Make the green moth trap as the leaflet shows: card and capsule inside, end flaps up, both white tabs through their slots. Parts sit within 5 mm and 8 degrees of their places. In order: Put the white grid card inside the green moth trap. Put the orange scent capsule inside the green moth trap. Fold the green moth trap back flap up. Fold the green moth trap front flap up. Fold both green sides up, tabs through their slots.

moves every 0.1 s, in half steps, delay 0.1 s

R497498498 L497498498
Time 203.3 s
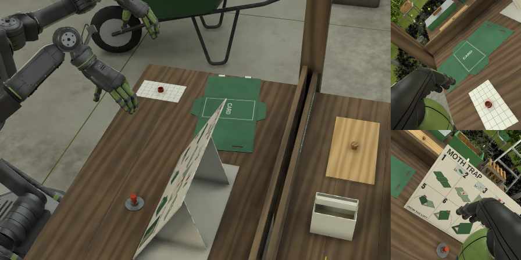C541 R433741556500600500595500468096t515488623i521606624m504606625r487607622l472604602e354725522 L440755671500600501405500531096t515512623i521394624m504394625r487393622l472396602e382752728

B502503500
B508510501
B517520503
L507502504 B525529505
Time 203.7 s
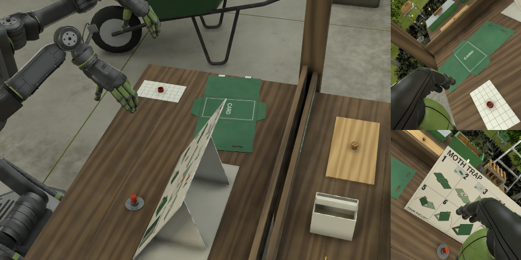C541 R437741559501600501595499468096t515488623i521606624m504606625r487607622l472604602e359725526 L443754673500600501405500531096t515512623i521394624m504394625r487393622l472396602e386752731

B531537505
B535543506
B538547506
B540548507
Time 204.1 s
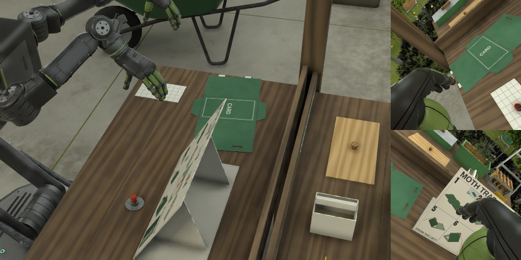C541 R463742577500600500595500470096t515488623i521606624m504606625r487607622l472604602e381725539 L466755692500600501404499529096t515512623i521394624m504394625r487393622l472396602e404752745

B539547507
B537544506
B533539505
B527533505
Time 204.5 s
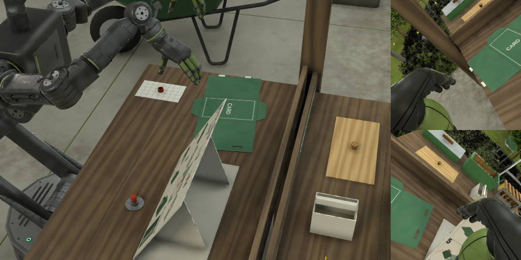C541 R483742591500600500596500471096t515488623i521606624m504606625r487607622l472604602e404725554 L484755706499600500404499527096t515512623i521394624m504394625r487393622l472396602e424751760

B520525504
B513516502
hold
hold
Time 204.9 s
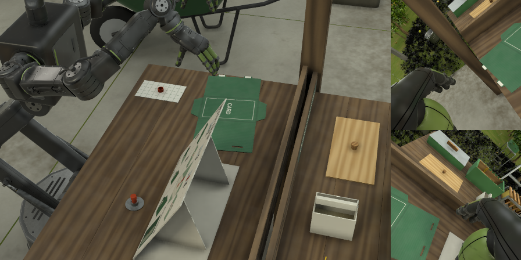C541 R491741598500600500596500472096t515488623i521606624m504606625r487607622l472604602e412725559 L492755713499600500404499527096t515512623i521394624m504394625r487393622l472396602e431751766

hold
hold
hold
hold
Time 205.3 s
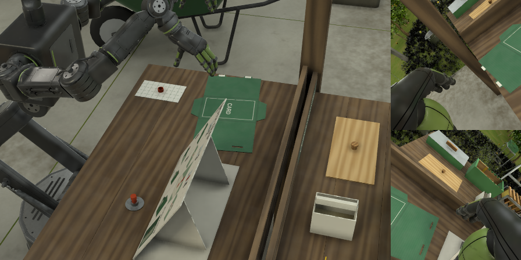C541 R490741597500600500596500472096t515488623i521606624m504606625r487607622l472604602e412725560 L491755712500600501404500527096t515512623i521394624m504394625r487393622l472396602e430752766

hold
hold
hold
R497498498 L481516478500490500500t500489501i500511501m500512500r500512500l500509504
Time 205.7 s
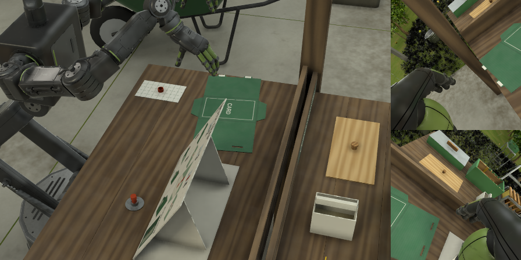C541 R490741597500600500596500472096t515488623i521606624m504606625r487607622l472604602e412725560 L491755712500600500403500526096t515512623i521395624m504394625r487393622l472396602e431752766

L466536457500478500500
L460542448500474500500t500487501i500513500m500512500r500512500
L460540448500474500500t500488500i500511500m500512500r500512500l501507503
L460540448500474500500t500488500i500512500m500512500r500512500l501518503
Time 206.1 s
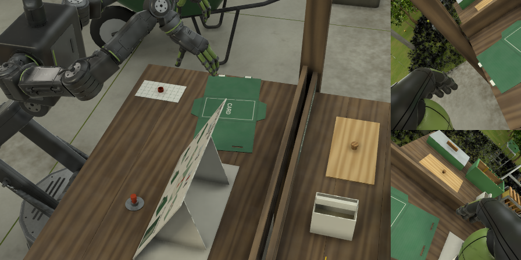C541 R490742597500600500596500472096t515488623i521606624m504606625r487607622l472604602e413725560 L483765701500600500400500507068t515495625i521412625m504411625r488411622l472407607e433754764

L460540448500474500500t500488500i500512500m500512500r500512500l500520503
L461540450500474500500t500489500i500512500m500512500r500512500e529498471
L461540450500474500500t500490500i500511500m500512500r500511500l500504500e529486471
L461538450500474500500t500491500i500505500m500505500r500505500l500502500e533482464
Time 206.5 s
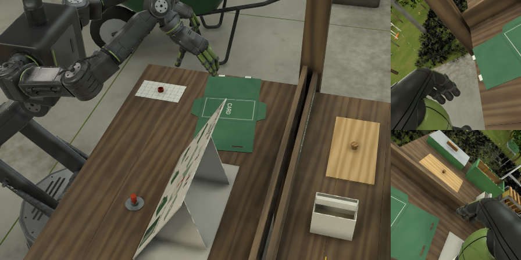C541 R490742597500600500596500472096t515488623i521606624m504606625r487607622l472604602e413725560 L475774690500600500401501487040t515482625i521427625m504426625r488426622l472425610e439754758

L460540448499474502500t500498500i500503500m500504500r500504500e538482453
Re500498500 L460540448499474502500t500497500e539478447
L462540449500474500500t500496499i500504499m500503499e538476441
L462540449500474500500t500499500i500501500m500501500e536464433
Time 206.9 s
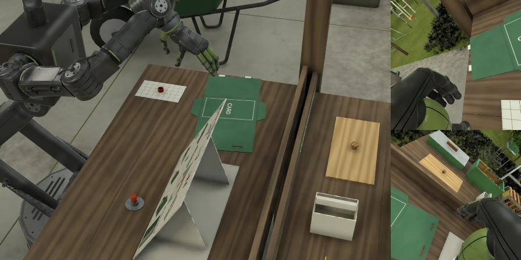C541 R490742597500600500596500472096t515488623i521606624m504606625r487607622l472604602e412725560 L467784679500600500405500467033t515477624i521430625m504429625r488428622l472426610e447749746

L460540448499474502500t500499500e534458426
L461540450500474500500t500501500e531462423
L461540450500472500500e530476414
L461540450500472500500e526484409
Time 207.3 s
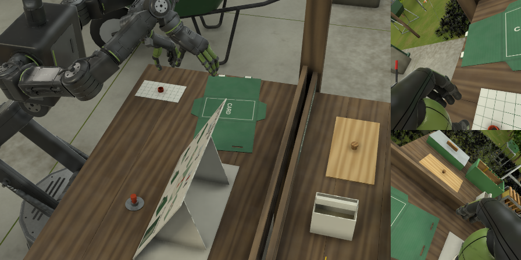C541 R490742597500600500596500472096t515488623i521606624m504606625r487607622l472604602e412725560 L459793667500600500414501449034t515478624i521429625m504429625r488428622l472426610e454741729

R497498501 L463538454500476500500e519486417
L478522471500486500500e509492449
L492504490499494502500e503498485
hold
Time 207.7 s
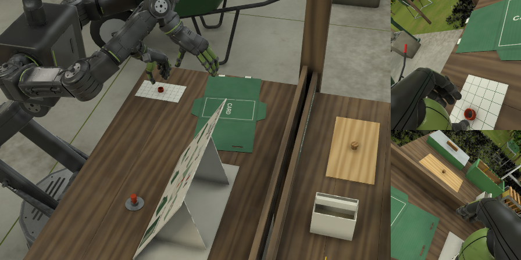C541 R490741597500600500596500472096t515488623i521606624m504606625r487607622l472604602e412725560 L455797662500600501419501441034t515478624i521429625m504429625r488428622l472426610e457739717

L498498503
L499502502r500502500l500502500
L498522503t500496500i500503500m500502500e499492502
L498542506498502499500m500503500r500503500l500503500e497482498
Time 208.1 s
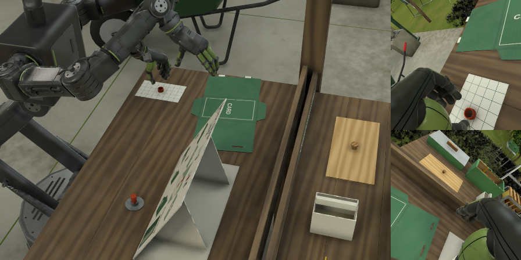C541 R490742597500600500596500472096t515488623i521606624m504606625r487607622l472604602e412725560 L455801663500600500419500441031t515476624i521430625m504430625r488430622l472428610e457739717

L499544504m500501500e497480493
L499536502t500497500i500504500m500504500r500504500l500504500e499488490
L499524502i500502500m500501500e501500491
L499514502t500493498i500504499m500503499e500502493
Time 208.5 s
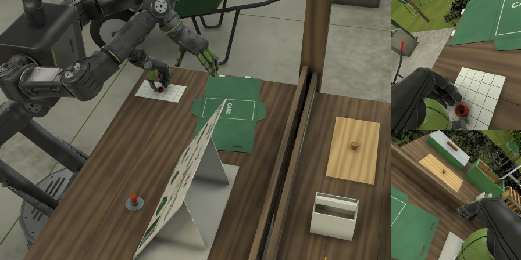C541 R490741597500600500596500472096t515488623i521606624m504606625r487607622l472604602e412725560 L455808663500600500419500442024t515473624i521434625m504433625r488434622l472431610e457736716

L497506501t500499500i500502500m500501500e501504498
L498500499t500495499i500504499m500502499e499502497
Lt500501501i500500501m499500500e500502500
Lt500494499i500503499m500502499r500505500l501506500
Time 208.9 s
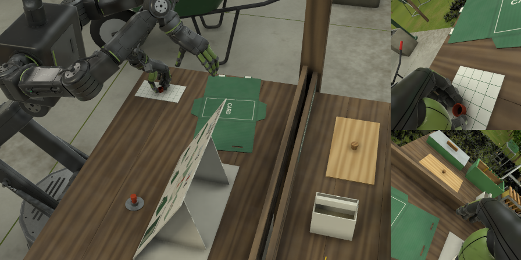C541 R490742597500600500596500472096t515488623i521606624m504606625r487607622l472604602e412725560 L455809663500600500419500442019t515470624i521436625m504434625r488434622l472432610e457737715

Lt501491498i500505499m500503500
L497496501t500495499i500503499r500505500l500506500
L497486501t500498499r500503500e497486501
L499476502t500497499i500503499e493470500
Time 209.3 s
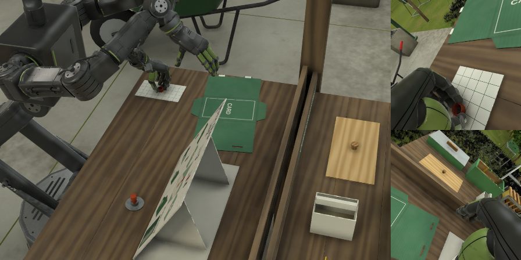C541 R490742597500600500596500472096t515488623i521606624m504606625r487607622l472604602e412725560 L455807663500600499419500442016t515468623i521437625m504436625r488440622l472439610e457736716

L499466502t501495499i500504499e490458501
L497462501t501494499e489460502
L498474499i500504499m500503499r500501500e493478500
Lt500494498l500501500e499498502
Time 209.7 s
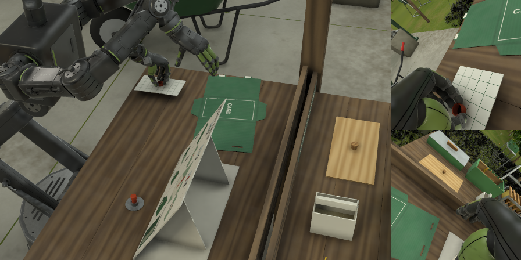C541 R490742597500600500596500472096t515488623i521606624m504606625r487607622l472604602e412725560 L455802663500600499418500442015t516467623i521438625m504436625r488441622l472439610e455728716

Lt500494498i499505499r500501500
Lr500501500
hold
hold
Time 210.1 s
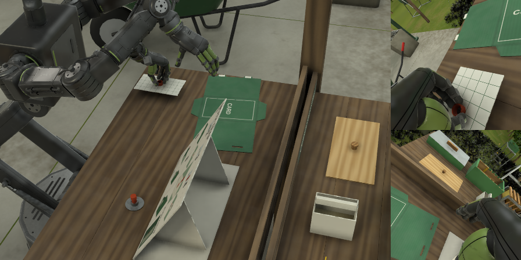C541 R490742597500600500596500472096t515488623i521606624m504606625r487607622l472604602e412725560 L455802663500600499419500442015t515467623i521438625m504436625r488442622l472440610e455729716

L497496501m500503499
L494496501
hold
hold
hold
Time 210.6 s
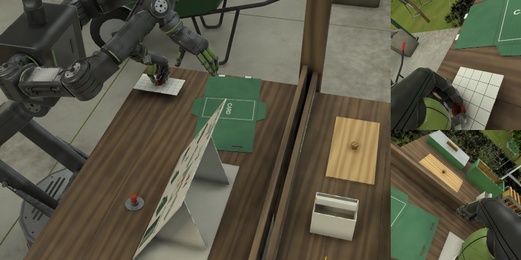C541 R490741597500600500596500472096t515488623i521606624m504606625r487607622l472604602e412725560 L455802663500600499419500442014t515467623i521438625m504437625r488442622l472440610e455728716

L539498480500496500500
L578500460500494500500
L593502453500494500500
L593502453500496500500t501492498m501504499e505508463
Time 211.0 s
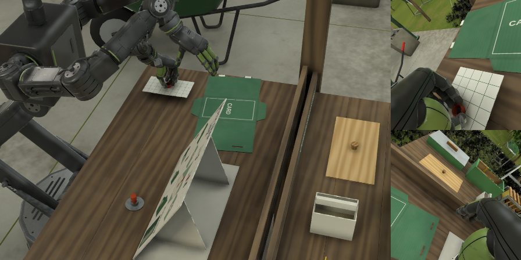C541 R490742597500600500596500472096t515488623i521606624m504606625r487607622l472604602e412725560 L471802655500600500421499439014t515467623i521438625m504437625r488442622l472440610e456730713

L593502453500496500500t501490498i500505499e505510456
L592500455499494497500t501489497i500506498e505514453
L592502455499494497500m500505498e503518447
L592502455498494499500t501489497i500508498m500506498r500501500l501502500e503524440
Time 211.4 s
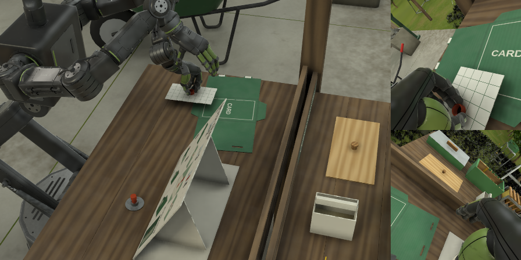C541 R490742597500600500596500472096t515488623i521606624m504606625r487607622l472604602e412725560 L489803647500600500423500436014t515466624i521439625m504437625r488442622l472440610e457733702

L592500455498494499500e500526433
L592500455499496497500i499507498e496530426
L585502458499496497500e491534418
L578502460499496497500
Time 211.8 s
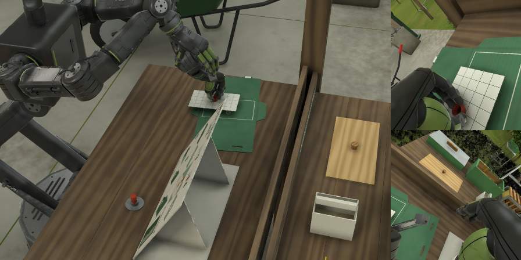C541 R490742597500600500596500472096t515488623i521606624m504606625r487607622l472604602e412725560 L509803637499600500426499432013t515467624i521439625m504437625r488443622l473442610e456739687

L556500472499496497500
L523498486
Lt501490497i500505499
Lt501492498i500504499
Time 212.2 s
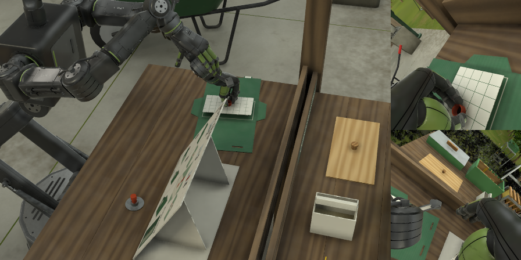C541 R490741597500600500596500472096t515488623i521606624m504606625r487607622l472604602e412725560 L517804633500600500427500431014t515467624i521439625m504437625r488443622l473442610e453743678

Lm500504498
hold
L499500502
L501512506
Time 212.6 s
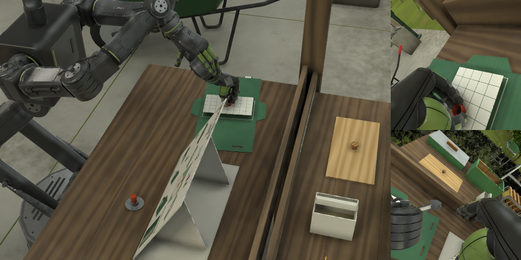C541 R490741597500600500596500472096t515488623i521606624m504606625r487607622l472604602e412725560 L517804633500600500427500431014t516467624i521439625m504438625r488443622l473442610e453743678

L502522508500502500500
L500520507
L499512504t500494498i500503499m501503499
L499506502t500498500i500501500m500501500
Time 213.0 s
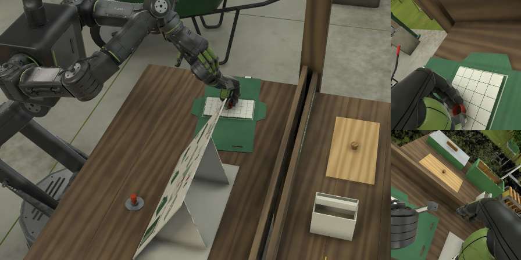C541 R490742597500600500596500472096t515488623i521606624m504606625r487607622l472604602e412725560 L518808634500600500427500432014t516467624i521439625m504437625r488443622l473442610e454746679

L497500501t500501500i500499500m500499500r500499500l500499500
Lt500503500i500497500m500497500r500496500l500496500
Lt500504500i500496500m500496500r500495500l500495500
Lt500503500
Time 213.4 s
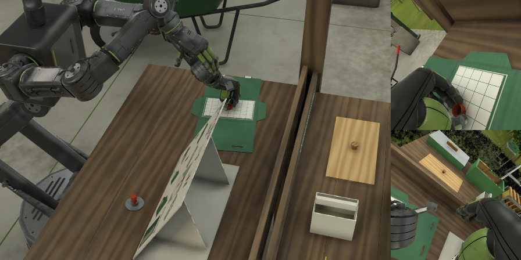C541 R490742597500600500596500472096t515488623i521606624m504606625r487607622l472604602e412725560 L518808634500600500427500432021t515471624i521435626m504434625r488439622l473438610e454746679

Lt500502500m500499500r500493500l500492500
Lt500501500i500499500
L499494502t500504500i500496500m500498500r500493500l500492500
L499478502
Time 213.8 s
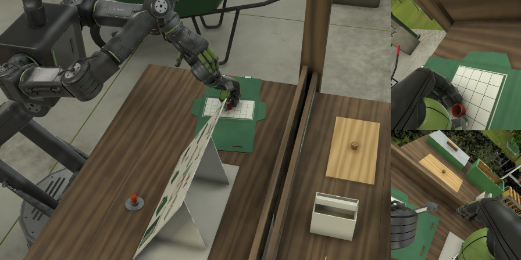C541 R490742597500600500596500472096t515488623i521606624m504606625r487607622l472604602e412725560 L518808634500600500427500432026t515473624i521432626m504432625r488432622l473429610e454746678

L499464504500502500500t500506500i500495500m500495500r500495500l500495500
L508472513500514500500t500511500i500489500m500489500r500489500l500489500
L517490521500526500500t500510500
L523498527500532500500l500494499e511488545
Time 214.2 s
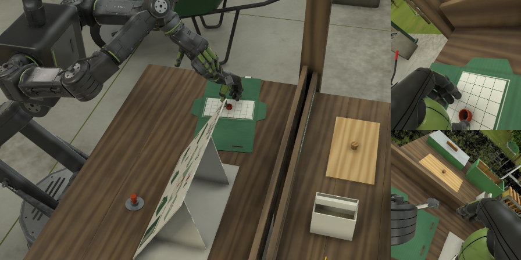C541 R490741597500600500596500472096t515488623i521606624m504606625r487607622l472604602e412725560 L520803637500600500420500440045t515483624i521423626m504423625r488422622l473420610e455743683

L523500527500534500500
L521500526500534500500
L521500526498534499500
L524498525498534499500
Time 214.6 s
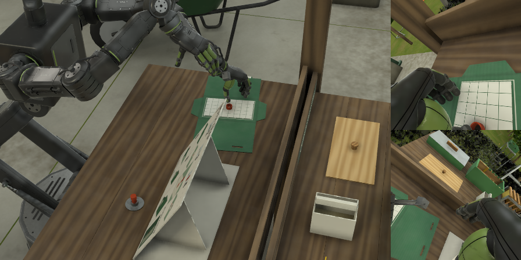C541 R490742597500600500596500472096t515488623i521606624m504606625r487607622l472604602e412725560 L525804642500600500407500462050t515485624i521421626m504421625r488420622l473418609e457741694

L523498527500534500500
L523500527500534500500
L524500525498534499500
L522500524498534499500
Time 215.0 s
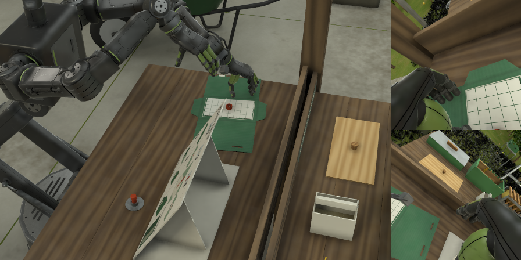C541 R490742597500600500596500472096t515488623i521606624m504606625r487607622l472604602e412725560 L531804648500600500401500488050t515485624i521421626m504421625r488420622l473418609e458742704

L521500526500534500500e499504531
L523500527500532500500
L521498523500530500500
L511498512500520500500
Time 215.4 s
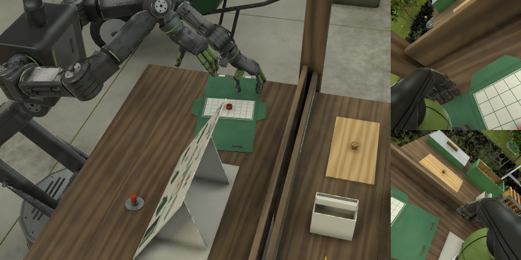C541 R490742597500600500596500472096t515488623i521606624m504606625r487607622l472604602e412725560 L537805654499600500401499514050t515485624i521421626m504421625r488420622l473418609e458744710

L502498504
hold
hold
L498514499499498497500
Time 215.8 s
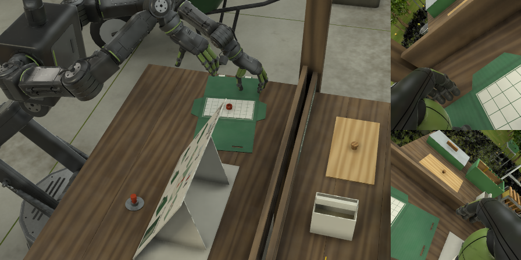C541 R490741597500600500596500472096t515488623i521606624m504606625r487607622l472604602e412725560 L537805654500600500401500516050t515485624i521421626m504421625r488420622l473418609e458744711

L498528499499498494500
L498528499
L497518501
L492510502
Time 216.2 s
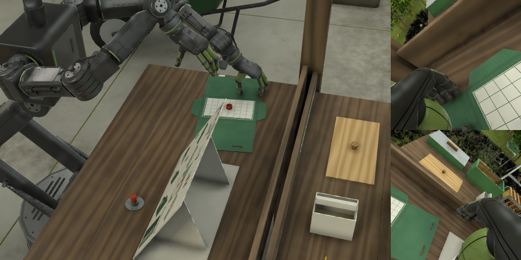C541 R490741597500600500596500472096t515488623i521606624m504606625r487607622l472604602e412725560 L537809653502600499401502515050t515486624i521421626m504421625r488420622l473418609e458747711

L485510505
L472510506
R498502496t500505501i500495501m500494500r500494500l500496502 L458510509t500504501
R481514478500498500500t500512501i500488501m500488500r500488500l500491505 L446510513t499508501e495488537
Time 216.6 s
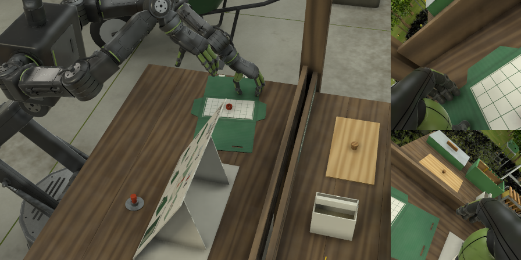C541 R490742596500600500596500472096t515491624i521602625m504603625r488603622l472602604e412725560 L531810655502600499401502515042t516478623i521421626m504421625r488420622l473418609e458745715

R466528457i500486501m500488500r500488500l500492504 L436510513502500501500t499510502e491482539
R461536446500498500500t500513500i500488500m500488500r500488500l501494503 L428510515t498513502
R462536444500496500500t500512500i500489500m500488500r500488500l501492503 L425510516t498514501
R463536447t500513500i500489500m500488500r500488500l500492502 L424510517t498514501
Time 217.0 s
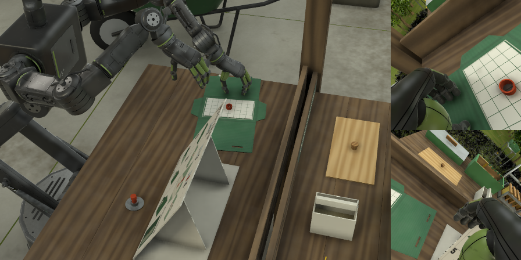C541 R482750585501600500597499474064t515507624i521586626m504587625r488587622l473592608e405732547 L517809657502600499401502515046t515482624i521421626m504421625r488420622l473418609e456741725

R462536449500498500500t500513500i500489500m500488500r500488500l500490502 L424512517t499513500
R463536447502498501500t500511500i500488500m500488500r500488500l500487500 L427512517t499512500
R461536446502496501500t500509500i500495500m500493500r500495500l500488500 L429512518e489496531
R461538446499496502500t500502500i500495500m500495500r500495500l500496500 L434512517t499511500e490492527
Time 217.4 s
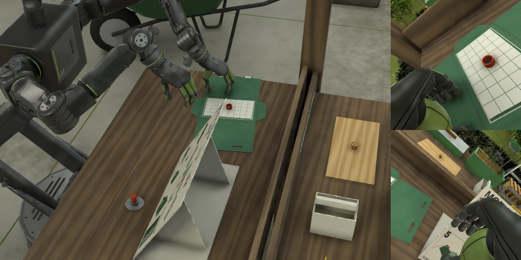C541 R475758574501600501597500476040t515519624i521574626m504575625r488575622l473578609e395738536 L504809660502600499401502515052t515487625i521421626m504421625r488420622l473418609e453740733

R463536447t500502500i500497500m500497500r500497500l500496500 L441510514t499507500
R462536449500498500500m500499500 L452508512t501495500i500502500
R462536449500496500500t501511498i500493499m500497499 L462508511t501492500i500503500
R463536447500496500500t500504499i500498499m500498499 L473508509t501492500
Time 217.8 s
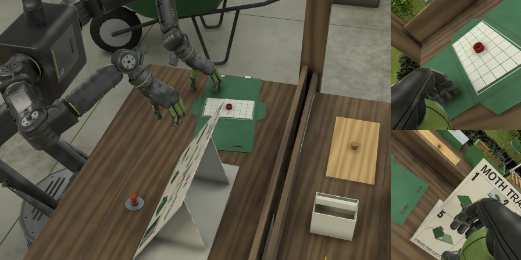C541 R467766563501600500598499478033t515522624i521570625m504572625r488572622l472574609e382744528 L495810662504600499401504515056t515490625i521419626m504419625r488420622l473418609e451739737

R463536447t500500501i500501500m500499500 L482506505i500504500
R462534449500498500500t499496501 L488496504t500498500m501503501
R463534450500496500500 L494480506i499504499
R463536450t500499500 L499452516
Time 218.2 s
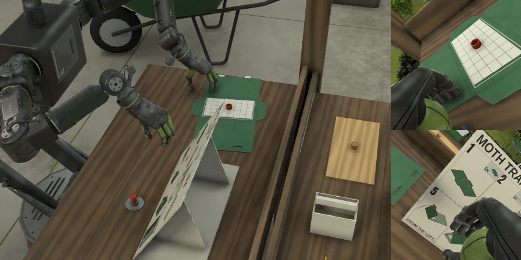C541 R458776549501600500598499481033t515523624i521571625m504571625r488572622l472574609e369749523 L493807663502600499401502515048t515486625i521423625m505422626r488420622l473418609e450739738

R463536447500498500500 L501428532i500499500m500500499
R460534448500496500500 L503424547e469468544
R462534449 L503430557m499499500e464472548
R462536449500498500500 L503434562501500503500i500499500
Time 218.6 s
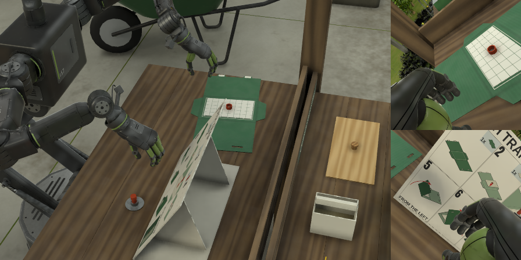C541 R450784537501600500599499483034t515522624i521571625m504571625r488572622l472574609e355751521 L493791673502600499401502515049t515485625i521421625m504421625r488420622l473418609e444733748

R463538447500498500500 L505436563m500499500
R463536447500498500500 L507434562
R464532453500498500500 L505440558
R478520471 L500462536
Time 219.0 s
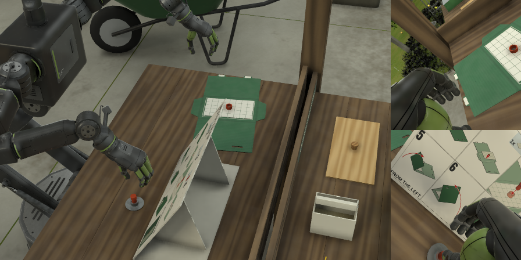C541 R443791527501600500599499484034t515522624i521571625m504571625r488572622l472574609e344752521 L494780685501600499401501515050t515485625i521421625m504421625r488420622l473418609e436731758

L498486513
hold
R499498502 L502500501
hold
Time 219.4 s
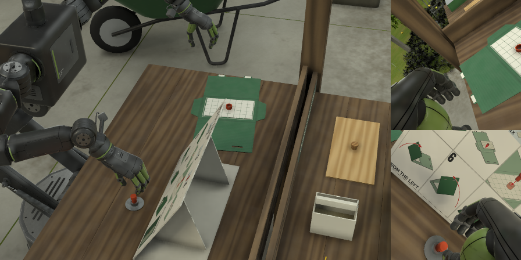C541 R442792526501600500599499484034t515522624i521571625m504571625r488572622l472574609e343752521 L494778686500600499401500515050t515485625i521421625m504421625r488420622l473418609e435731759

Lt500503500i500496501m500505498r500501500
Lt500511501i498488501m500518489r500515494l501507500
Lt500520500i496482500m501530471r501534477l504528493
Lt500523498i495479497m502529458r502536458l506542472
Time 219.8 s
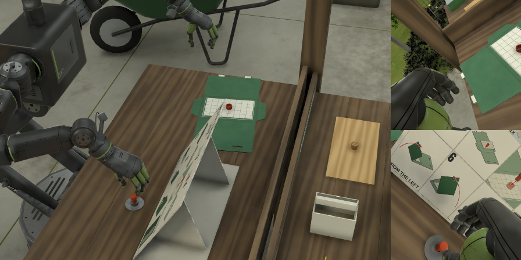C541 R442792526501600500599499484034t515522624i521571625m504571625r488572622l472574609e343752521 L494778686500600500401501515057t515496625i519409626m504440612r487438614l474429608e435731758

Lm502515465r503521455l505532458
Lm501506479r502507471l503514463
Lm500501491r500501489l501500478
Lm500501496r500500497l501500494
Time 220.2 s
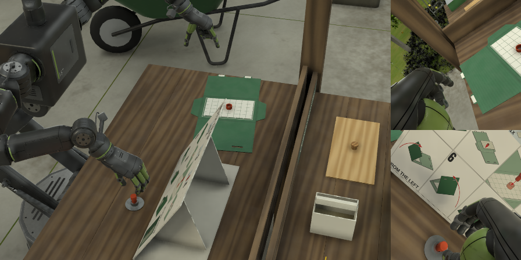C541 R442792526501600500599499484034t515522624i521571625m504571625r488572622l472574609e343752521 L494778686500600500401501515071t515512623i516395623m506456575r490460570l479461562e435731758

Lr500500496l500500496
Lr500500498l500500498
Lr500500498l500500498
L502500497t500488501i499512502r500500499
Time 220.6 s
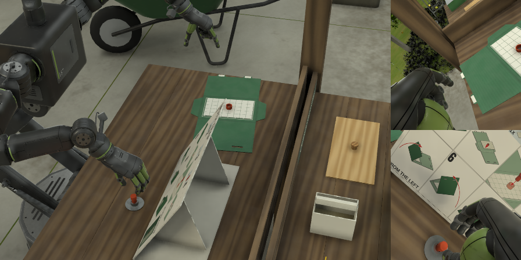C541 R442792526501600500599499484034t515522624i521571625m504571625r488572622l472574609e343752521 L494778686500600500401501515071t515511623i516395623m506456574r490460567l479461560e435731758

L520510484t500484500i499519496
L536520471497500501500t500485497i500517495
L543524464496500502500t500488491i501514484e531496460
L543524464496500502500t501488484i501510487e530494458
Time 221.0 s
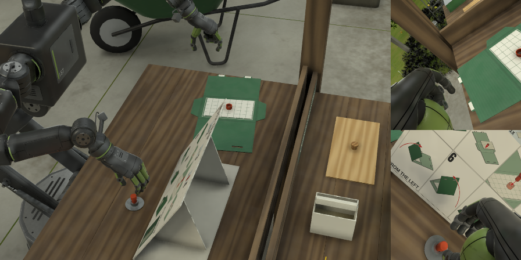C541 R442792526501600500599500484034t515522624i521571625m504571625r488572622l472574609e343753521 L503783679499600498401499515039t515491618i516419614m506456574r490460567l479461560e440731752

L542522465496500502500t501489486i500504492
L541522467494500501500t500495492i500503497
L542522465t499498500r500500499l500500499
L542522465497500501500t500493500i502508496m500500497r500500497l500500498
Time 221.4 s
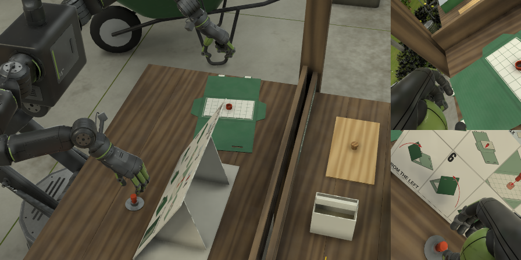C541 R442792526501600500599499484034t515522624i521571625m504571625r488572622l472574609e343753521 L511787672498600496401498515029t516484608i516423608m506456574r490460566l479461560e447732743

L542522465496500502500t500496498i500502499m500500499r500500499l500500499
L542524465494500501500t501492496i501505498m500500498r500500498l500499498
L542524465t500503499i499496502m500500502r500500501l500500501
L542522465497500501500
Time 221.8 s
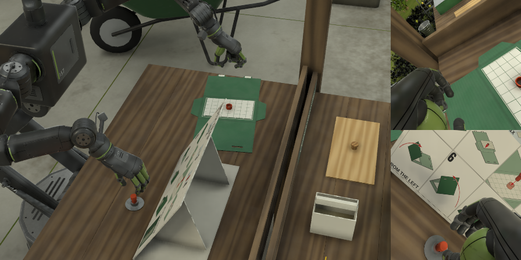C541 R442792526501600500599499484034t515522624i521571625m504571625r488572622l472574609e343753521 L522794663496600493401497515022t516479606i516426607m506456573r490460565l478461559e452736732

L542522465494500501500i499496501r500500502e521514447
L543522466
L543522466497500501500t500501500
L542524465494500501500
